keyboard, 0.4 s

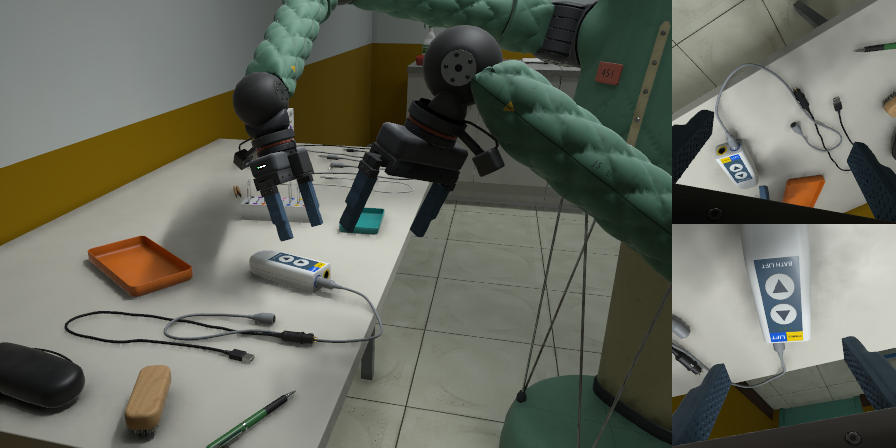R -58 343 895, 30 92 -25, 43 11 90, 92. L 62 264 697, -38 92 6, -78 -29 -55, 110. Camera 444, 0 36 93, 100 0 0

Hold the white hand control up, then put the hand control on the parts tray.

R> a9 f15 w2 i7 e6 j2 x3 L> a7 f1 s1 i3 q3 l1
